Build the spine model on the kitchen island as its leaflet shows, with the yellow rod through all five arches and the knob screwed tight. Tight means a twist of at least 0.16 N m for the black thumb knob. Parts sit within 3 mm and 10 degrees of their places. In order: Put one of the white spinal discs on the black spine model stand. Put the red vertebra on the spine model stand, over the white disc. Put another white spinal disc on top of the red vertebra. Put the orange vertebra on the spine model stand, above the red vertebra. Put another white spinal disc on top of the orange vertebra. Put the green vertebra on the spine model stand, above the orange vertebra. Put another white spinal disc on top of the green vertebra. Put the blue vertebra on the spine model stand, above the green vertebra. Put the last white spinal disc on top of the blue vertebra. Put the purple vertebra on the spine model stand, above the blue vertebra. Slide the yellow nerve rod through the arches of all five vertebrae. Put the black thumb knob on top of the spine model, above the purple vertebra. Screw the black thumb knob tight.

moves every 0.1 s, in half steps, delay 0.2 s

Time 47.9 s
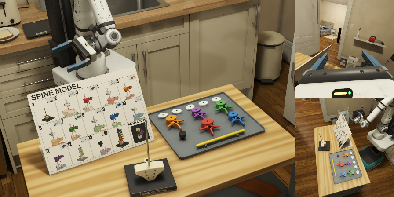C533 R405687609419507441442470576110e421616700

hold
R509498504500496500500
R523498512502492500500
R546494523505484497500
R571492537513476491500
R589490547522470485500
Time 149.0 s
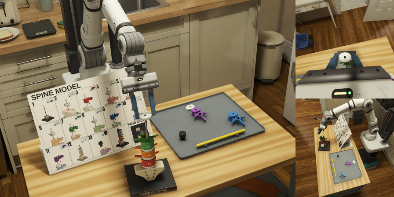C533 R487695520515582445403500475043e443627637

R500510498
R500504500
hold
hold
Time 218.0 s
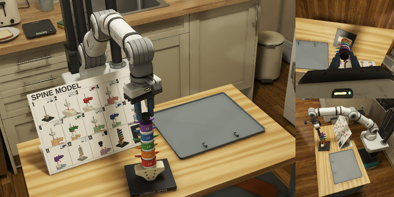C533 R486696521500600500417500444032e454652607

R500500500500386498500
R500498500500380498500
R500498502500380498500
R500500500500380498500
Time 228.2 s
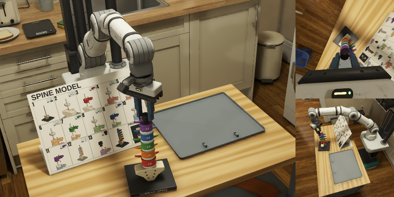C533 R486696521500600500411500545032e454652607

R498498500500448500500
R500500500
R500500500500500500500
R500500502500502500468
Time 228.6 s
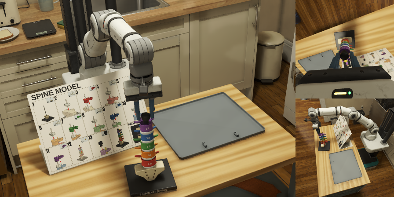C533 R486696521500600500401500483032e454652607

R500498502
R500500500500500500500
hold
hold
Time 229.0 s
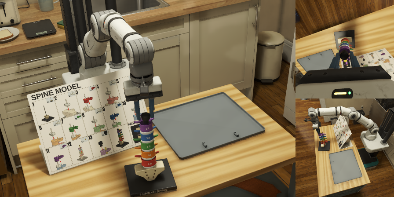C533 R486696521500600501402500483027e454653607

hold
R498500498500526500500
R498500498500570500500
R498500498500604502500
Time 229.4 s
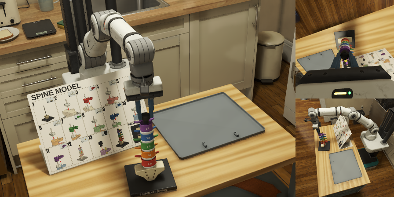C533 R486696521500600500401500483026e454652607

R498500498500618502500
R498500498500622502500
R498500498501622504500
R498500498501622504500
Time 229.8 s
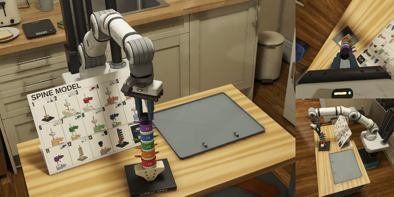C533 R486696521501600500414501551026e454652607

R498500498501622504500
R496500499502622502500
R496500499502622502500
R496500501503622504500
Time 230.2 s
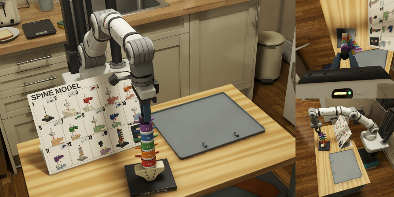C533 R486696521501600500480501598026e454652607

R496500501503622504500
R496500501502622502500
R496498501502622502500
R496498501502622502500
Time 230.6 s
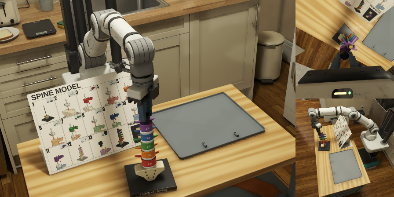C533 R486696521500600499560500580026e454652607

R496498501502622502500
R496498503502622502500
R496498503502622502500
R498498502502622502500
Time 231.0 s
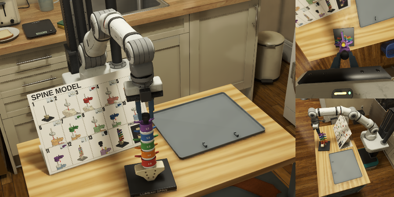C533 R486696521500600499600500509026e454652607

R498498502502620502500
R498498502502620502500
R498498502502620502500
R498498502504620501500
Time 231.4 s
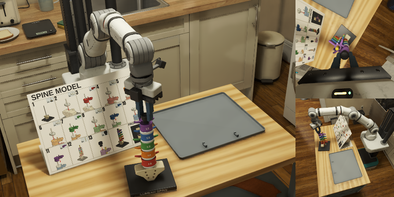C533 R486696521501600499573499432026e453652607

R498498502504620501500
R500498502504620501500
R498498502505620503500
R498498502504620501500
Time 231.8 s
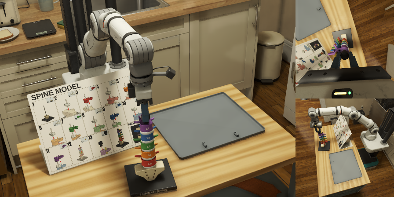C533 R486696521501600499498499400026e453651608

R498498502504620501500
R498498502504596499500
R500498500504552499500
hold
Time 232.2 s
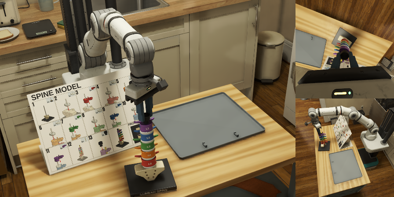C533 R486697521500600499425499434026e454651608

hold
hold
R498498500502500498514
R498498500502500498507
hold
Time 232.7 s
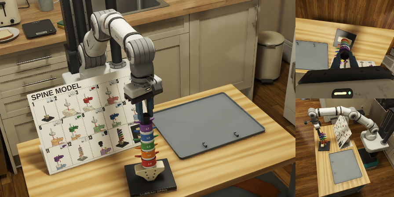C533 R486696521499600499417499444026e454652607

hold
R500500502502474500500
R500500502500430500500
R500500502500394498500
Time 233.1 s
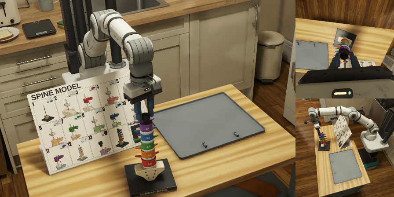C533 R486696521500600500417500444033e454652607

R500500500500382498500
R500498500500380498500
R500500500500380498500
R500500502500380498500
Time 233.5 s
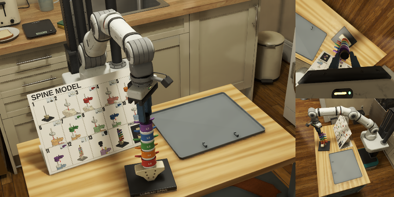C533 R486696521500600500464500407033e454652607

R498500500500380498500
R500498500498380498500
R500498500498380498500
R500498502500380498500
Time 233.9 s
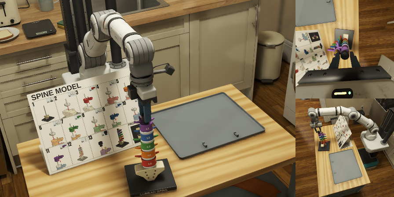C533 R486696521500600500546500411033e454652607

R500500500500380500500
R500502500500380500500
R500500500500380498500
R498498502500380498500
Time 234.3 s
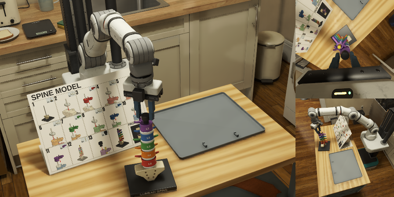C533 R486696521500600500597500474033e454652607

R498500500498380498500
R500500500498380498500
R500498500500380498500
R500500500500380500500
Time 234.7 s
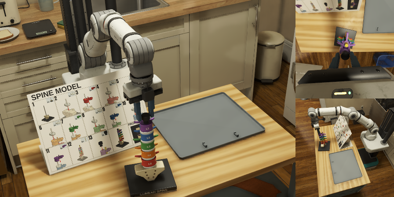C533 R486696521500600500584500555033e454652607

R500500500500380500500
R500498502498380498500
R500498500500380498500
R498500500500380498500
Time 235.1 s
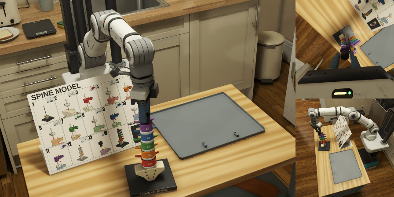C533 R486696521500600500516500599033e454653607

R500500500500380498500
R500500500498380498500
R500498500498380498500
R500500500500380498500
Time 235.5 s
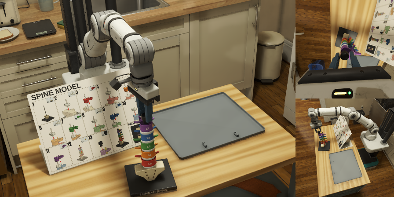C533 R486697521500600500437500578033e454652607

R500500500500380498500
R498500500500404498500
R500498502500448500500
hold
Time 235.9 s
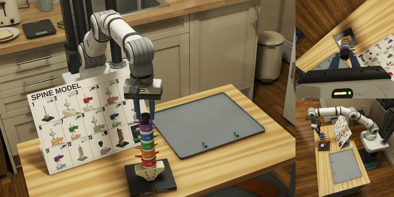C533 R486697521500600500400500505033e454652607

R500500500
R498500500500502500468
hold
hold
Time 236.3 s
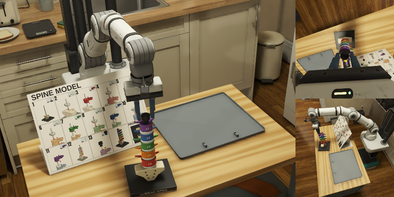C533 R486696521500600501402500482033e454653607

hold
hold
hold
R498500498500524500500
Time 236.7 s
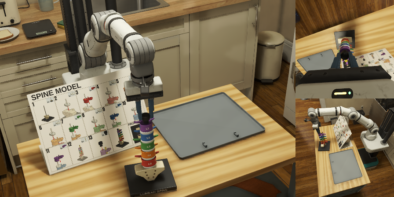C533 R486696521500600501402500483025e454653607

R498500498500570500500
R498500498500606502500
R496500499500620502500
R496498501500622502500
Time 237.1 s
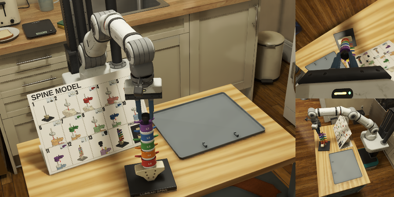C533 R486696521501600500401501512025e454653607

R496498501501622504500
R496498501503622504500
R496498501503622504500
R496498501503622504500
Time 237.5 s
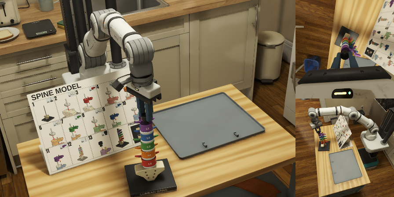C533 R486696521501600499442501582025e453652607

R496498501503620504500
R496498501504620501500
R496498503504622501500
R496498503502622502500
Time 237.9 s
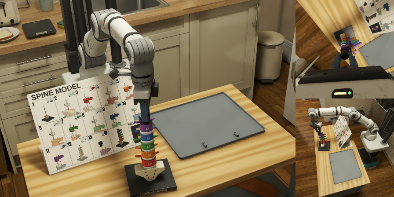C533 R486696521500600499522501598025e454652607

R498498502502622502500
R498498502502622500500
R498498502502622500500
R498498502502620502500
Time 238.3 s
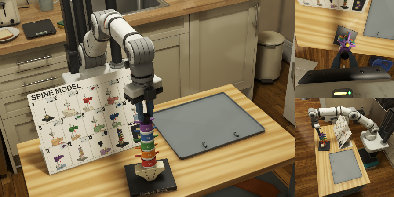C533 R486696521500600499587500549025e454652607

R498498502502620502500
R498498502502620502500
R498498502500620502500
R498498500500620502500
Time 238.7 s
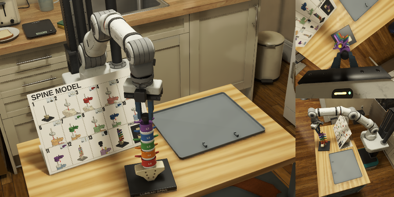C533 R486696521500600500594500467025e454652607

R498498500500620502500
R500498500500620502500
R500498500500620502500
R500498500500620502500
